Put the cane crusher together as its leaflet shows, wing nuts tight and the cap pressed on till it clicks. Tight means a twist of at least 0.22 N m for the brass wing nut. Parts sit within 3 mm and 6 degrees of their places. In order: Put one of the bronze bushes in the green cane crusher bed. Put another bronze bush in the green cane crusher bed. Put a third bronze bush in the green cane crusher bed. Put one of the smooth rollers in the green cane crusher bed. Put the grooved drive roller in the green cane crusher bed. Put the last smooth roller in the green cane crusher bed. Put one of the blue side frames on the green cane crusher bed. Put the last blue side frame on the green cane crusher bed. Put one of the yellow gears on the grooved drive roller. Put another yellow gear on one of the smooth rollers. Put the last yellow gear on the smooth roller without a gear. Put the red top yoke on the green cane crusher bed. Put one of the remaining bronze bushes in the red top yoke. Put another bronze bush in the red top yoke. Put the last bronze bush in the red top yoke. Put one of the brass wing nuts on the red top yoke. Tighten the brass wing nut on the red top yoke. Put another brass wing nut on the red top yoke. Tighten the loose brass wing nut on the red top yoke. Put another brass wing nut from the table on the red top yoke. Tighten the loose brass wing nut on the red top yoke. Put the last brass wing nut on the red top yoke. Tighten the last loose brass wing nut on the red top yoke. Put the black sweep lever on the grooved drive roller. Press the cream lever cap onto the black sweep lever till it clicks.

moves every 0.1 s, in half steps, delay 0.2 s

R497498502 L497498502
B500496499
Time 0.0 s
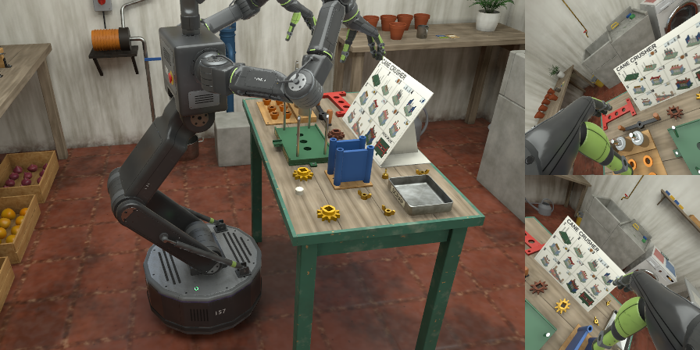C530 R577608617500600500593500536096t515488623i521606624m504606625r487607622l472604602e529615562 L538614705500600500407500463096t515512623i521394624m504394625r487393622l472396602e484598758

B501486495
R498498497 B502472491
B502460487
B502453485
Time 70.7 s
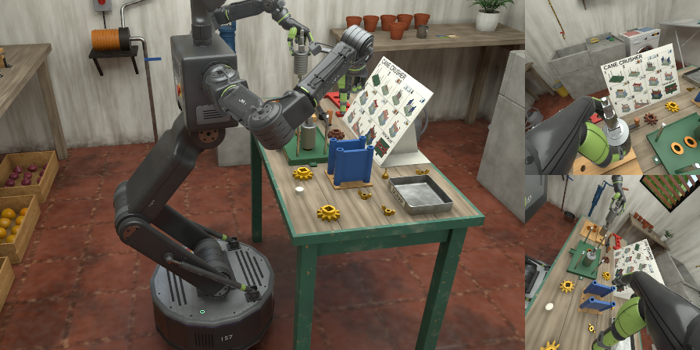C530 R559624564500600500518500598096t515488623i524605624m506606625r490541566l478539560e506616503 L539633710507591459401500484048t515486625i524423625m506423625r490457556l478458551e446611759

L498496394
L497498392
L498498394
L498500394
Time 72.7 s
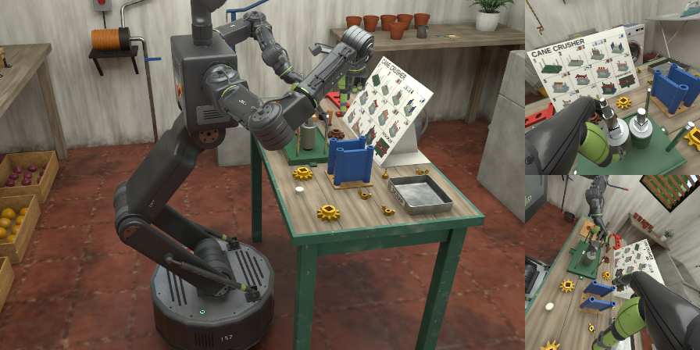C530 R559624563500600500518500598096t515488623i524605624m506606625r490541566l478539560e506616503 L540665651506591458401500486048t515486625i524423625m506423625r490457556l478458551e492612741

L495492506
hold
hold
hold
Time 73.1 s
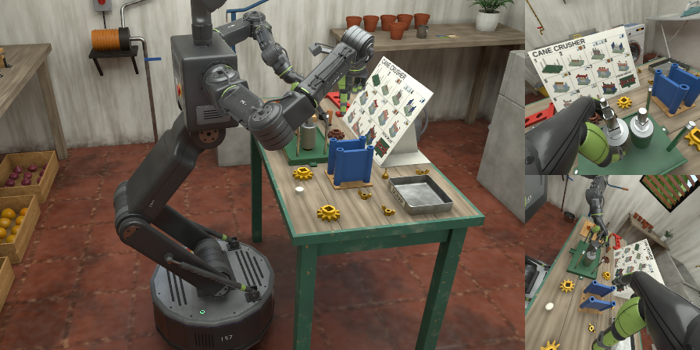C530 R559625563500600500518500598096t515488623i524605624m506606625r490541566l478539560e506616503 L539665652506591458401500485048t514486625i524423625m506423625r490457556l478458551e491612742

L500498500498496501500
L502504496498494501500
L500510497500494500500
L497512500
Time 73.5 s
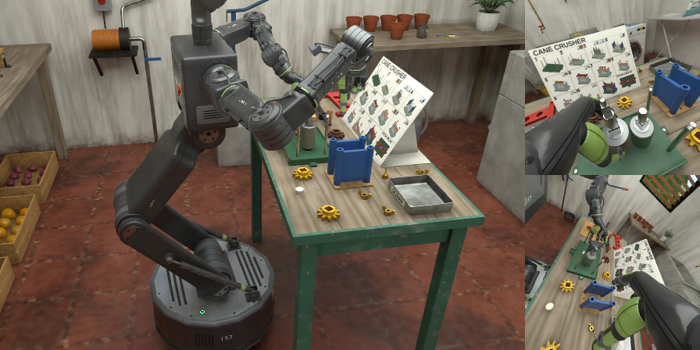C530 R559624563500600500518500598096t515488623i524605624m506606625r490541566l478539560e506616503 L540667651507590458401500483048t514486624i524423625m506423625r490457556l478458551e493613741

L497512502500500500500
L497508502
L497500502
hold
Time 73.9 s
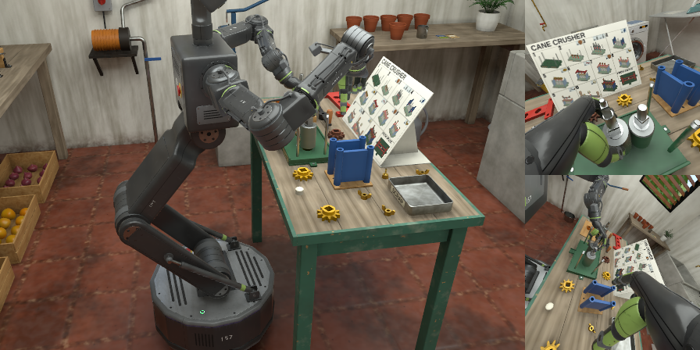C530 R559625563500600500518500598096t515488623i524605624m506606625r490541566l478539560e506616503 L540671651507591458402499482048t514486624i524423625m506423626r490457556l478458551e494616741

hold
Lt506463490
L498494501
L498502501
L497510502
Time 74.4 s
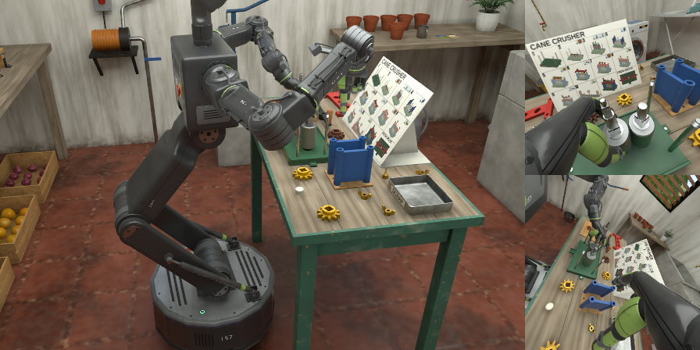C530 R559624563500600500518500598096t515488623i524605624m506606625r490541566l478539560e506616503 L540671651507591458402500482048t514486625i524423625m506423626r490457556l478458551e494616740

L497514502
L498518501503500500500t504472494i498515498m500514496
Lt501490499i499505500m500505499
L495502504t499501500i500499500m500499500
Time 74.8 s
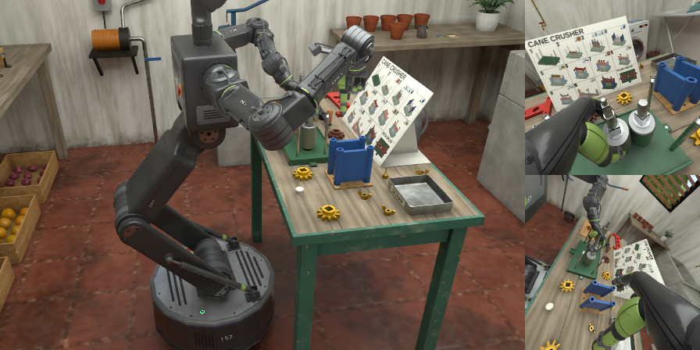C530 R559624563500600500518500598096t515488623i524605624m506606625r490541566l478539560e506616503 L540675651507591459402499482048t515486625i524423625m506423625r490457556l478458551e495619740

Lt499503500i500497500m500496500
Lt499504500i500495500m500495500
L497502502t499510499i500488500m500488500r500502504l500502504
Lt500507500i500491500m500492500l500501503
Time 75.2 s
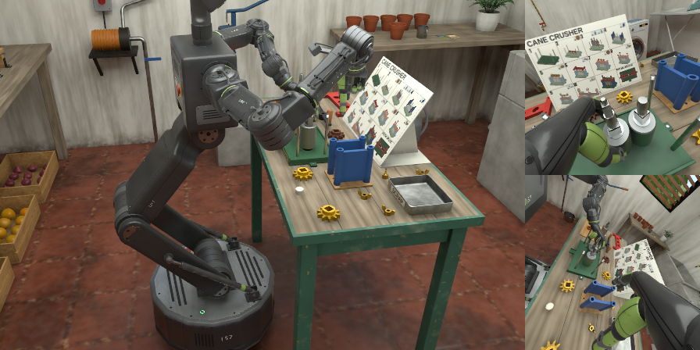C530 R559625563500600500518500598096t515488623i524605624m506606625r490541566l478539560e506616503 L540675651507591460402500482054t515489625i524420626m506420625r490457556l478458551e495619740

Lt500503500i500496500m500496500r500502507l501502506
Lr500500504
Lt500498500r500500503l500500503
Lr500500502l500500502
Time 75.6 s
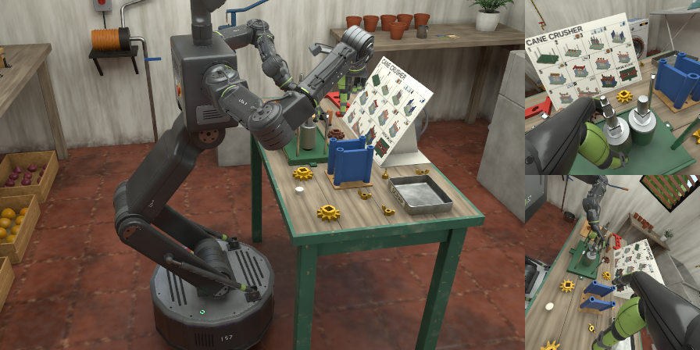C530 R559624563500600500518500598096t515488623i524605624m506606625r490541566l478539560e506616503 L540676651507591460402499482069t515496625i524411626m506412626r490459561l478460555e495619740

Lr500500502l500500502
Lr500500502l501501502
L498494501r500500502
L498478501e500480500
L497456502t500501500i500499500m500499500r500501501e497466500
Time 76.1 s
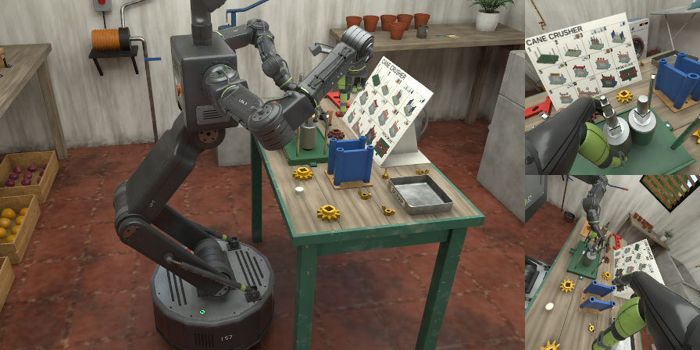C530 R559624563500600500518500598096t515488623i524605624m506606625r490541566l478539560e506616503 L540675651507591460402499482067t515494624i524412626m506412626r490459565l479461559e495619740

L499432508503500500500e491444502
L500416520506500501500
L500424547511500502500
L502442576514502502500
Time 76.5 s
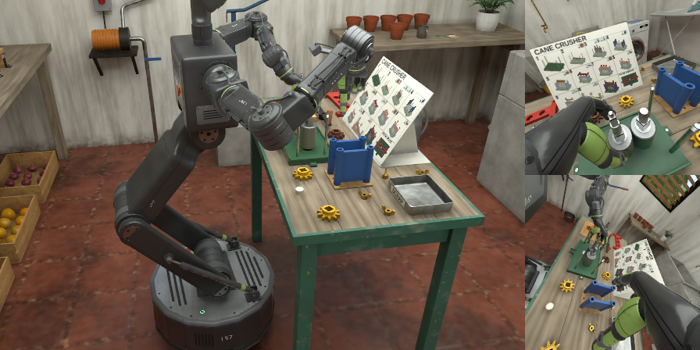C530 R559625563500600500518500598096t515488623i524605624m506606625r490541566l478539560e506616503 L540662653507592461402500482068t515495624i524411626m507412626r490460566l479461559e492608741

L503454593511502502500
L502460596511500502500
L502466596514500502500e430488533
L504472595514500502500e435494526
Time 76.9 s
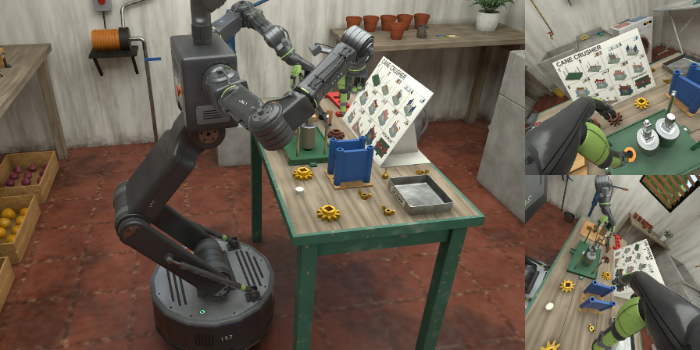C530 R559624563500600500518500598096t515488623i524605624m506606625r490541566l478539560e507616503 L541652672505595470402500482068t515495624i524411626m507411626r490460566l479461559e477603750

L503480598512500503500e436504525
L503490600514500502500e441512522
L503500600514500502500e446514518
L503506600514500502500
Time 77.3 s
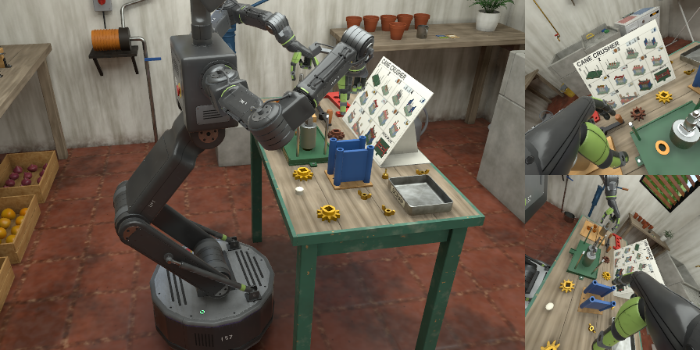C530 R559624563500600500518500598096t515488623i524605624m506606625r490541566l478539560e506616503 L541648693503598480402500483068t515495624i524411626m507411626r490460566l479461559e463603755

L505514599514502502500
L504524595514502502500
L504532595513500500500
L503536593513500500500
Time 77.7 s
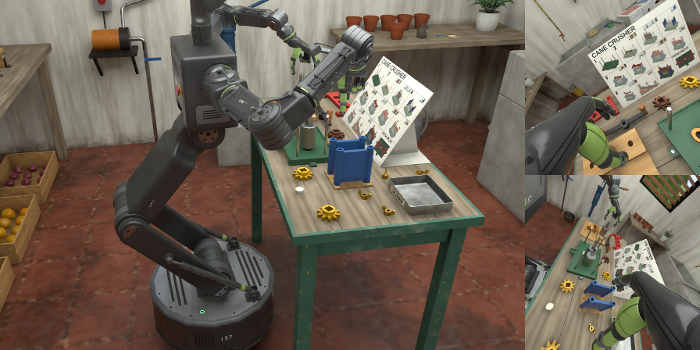C530 R559624563500600500518500598096t515488623i524605624m506606625r490541566l478539560e506616503 L542651715501599490401500483068t515495624i524411626m507411626r490460566l479461559e453608758

L502538589513500500500
L500542580511500502500
L499542548e488506501
L499538518503500500500
